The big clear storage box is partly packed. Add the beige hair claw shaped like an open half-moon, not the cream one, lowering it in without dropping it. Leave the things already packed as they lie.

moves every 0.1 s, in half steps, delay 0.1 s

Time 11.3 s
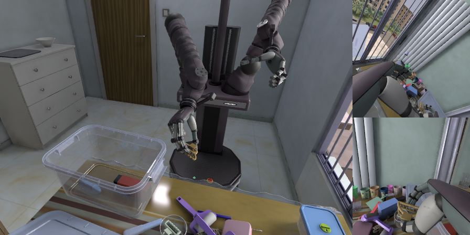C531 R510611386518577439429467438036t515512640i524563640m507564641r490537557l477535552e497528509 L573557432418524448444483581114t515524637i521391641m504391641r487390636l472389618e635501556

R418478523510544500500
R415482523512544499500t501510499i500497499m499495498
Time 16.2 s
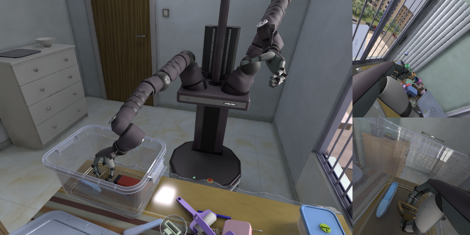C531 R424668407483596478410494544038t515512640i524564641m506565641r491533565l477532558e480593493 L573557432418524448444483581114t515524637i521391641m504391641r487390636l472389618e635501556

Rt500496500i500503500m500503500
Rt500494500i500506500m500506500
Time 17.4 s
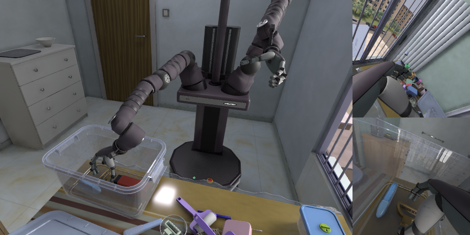C531 R424667407483596478410494544070t515499640i524584641m506585640r491532570l478532562e480590493 L573557432418525448444483581114t515524637i521391641m504391641r487390636l472389618e635501556

R504398499
R504380502
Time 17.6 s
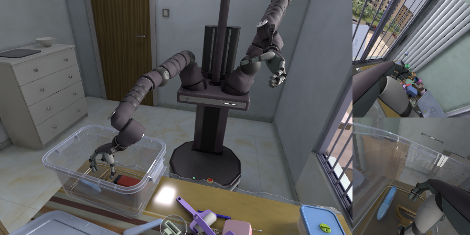C531 R424661406483596478410494544070t515499640i524584641m506585640r491532570l478532562e479585494 L573557432418524448444483581114t515524637i521391641m504391641r487390636l472389618e635501556

R502368503
R502362503
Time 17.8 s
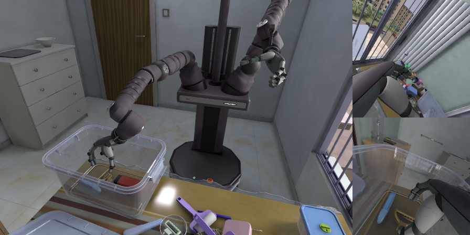C531 R425651406483596478410494544070t515499640i524584641m506585640r491532570l478532562e478578494 L573557432418524448444483581114t515524637i521391641m504391641r487390636l472389618e635501556

R501364502
R501368502
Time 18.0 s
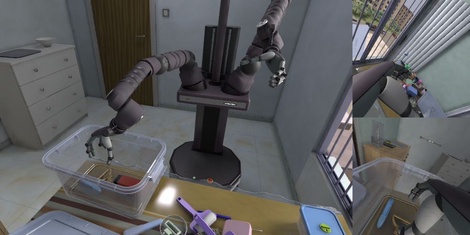C531 R425639406483596478410494544070t515499640i524584641m506585640r491532570l478532562e477570496 L573557432418524448444483581114t515524637i521391641m504391641r487390636l472389618e635501556

R501378502
R502390503
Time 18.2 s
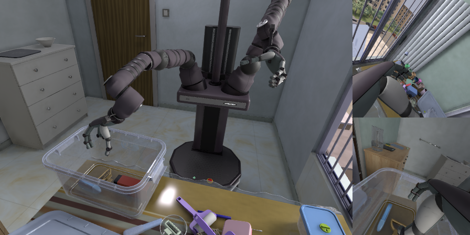C531 R425628406483596478410494544070t515499640i524584641m506585640r491532570l478532562e478565497 L573557432418524448444483581114t515524637i521391641m504391641r487390636l472389618e635501556

R502408503
R501426504
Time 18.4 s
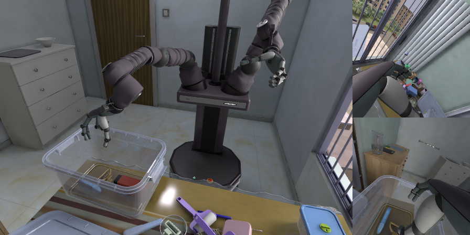C531 R425618406483596478410494543070t515499640i524584641m506585640r491532570l478532562e479562497 L573557432418524448444483581114t515524637i521391641m504391641r487390636l472389618e635501556

R501452502
hold
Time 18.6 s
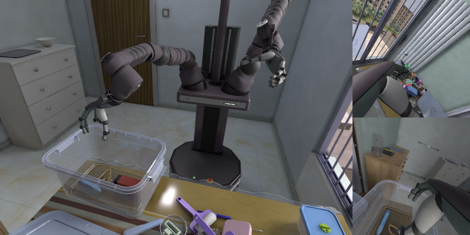C531 R425611406483596478410494544070t515499640i524584641m506585640r491532570l478532562e480561497 L573557432418524448444483581114t515524637i521391641m504391641r487390636l472389618e635501556

hold
hold
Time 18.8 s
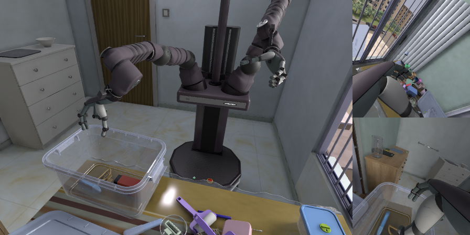C531 R425608406483596478410494543070t515499640i524584641m506585640r491532570l478532562e480561497 L573557432418524448444483581114t515524637i521391641m504391641r487390636l472389618e635501556

hold
R501498504
hold
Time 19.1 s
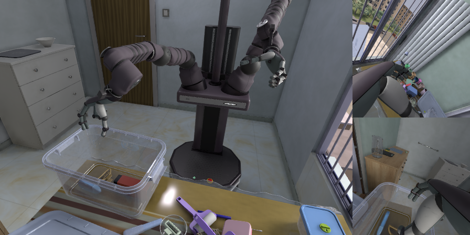C531 R425608406483596479410494543070t515499640i524584641m506585640r491532570l478532562e481561497 L573557432418525448444483581114t515524637i521391641m504391641r487390636l472389618e635501556

hold
hold
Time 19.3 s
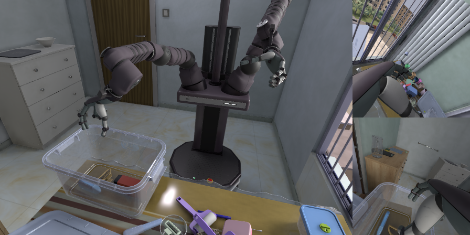C531 R425608406483596478410494544070t515499640i524584641m506585640r491532570l478532562e480561497 L573557432418525448444483581114t515524637i521391641m504391641r487390636l472389618e635501556

hold
hold
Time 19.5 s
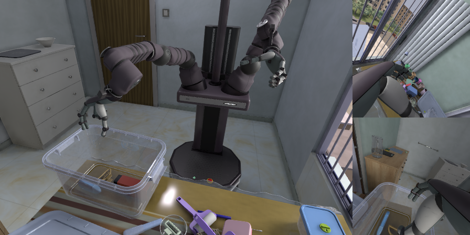C531 R425608406483596478410494544070t515499640i524584641m506585640r491532570l478532562e480561497 L573557432418525448444483581114t515524637i521391641m504391641r487390636l472389618e635501556

hold
hold
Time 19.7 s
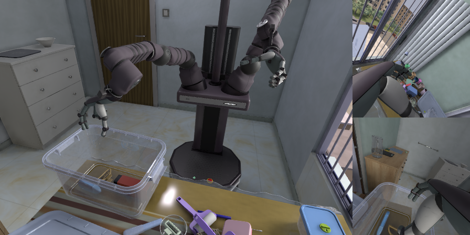C531 R425608406483596478410494544070t515499640i524584641m506585640r491532570l478532562e480561497 L573557432418525448444483581114t515524637i521391641m504391641r487390636l472389618e635501556

hold
hold
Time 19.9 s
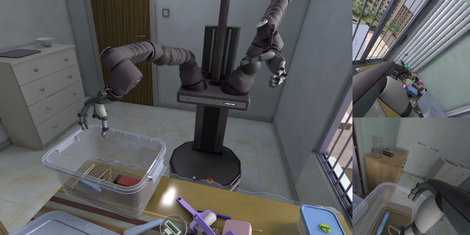C531 R425608406483596479410494544070t515499640i524584641m506585640r491532570l478532562e480561497 L573557432418525448444483581114t515524637i521391641m504391641r487390636l472389618e635501556

done
